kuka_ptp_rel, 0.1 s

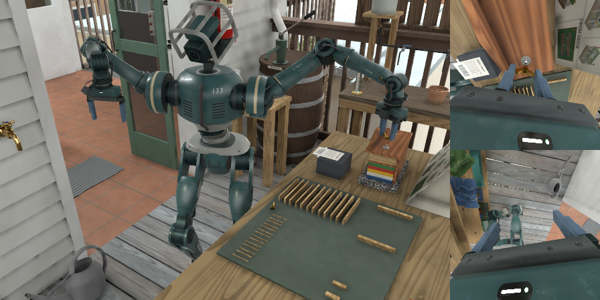R joints -10 128 33 112 -49 92 -143, 351 -300 326, 0 0 -100, 0 -100 0, 110. L joints 32 133 -72 76 -46 74 73, 93 723 218, 0 0 -100, 76 66 0, 39. Torso joints 365. Base. Camera 1591 449 920, -85 -21 -47, -23 97 -3

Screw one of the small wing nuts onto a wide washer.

L: PTP_REL {A1 0.19, A2 -0.32, A3 -0.27, A4 -0.27, A5 0.09, A6 -0.05, A7 -0.19}
L: GRIP(1.5)
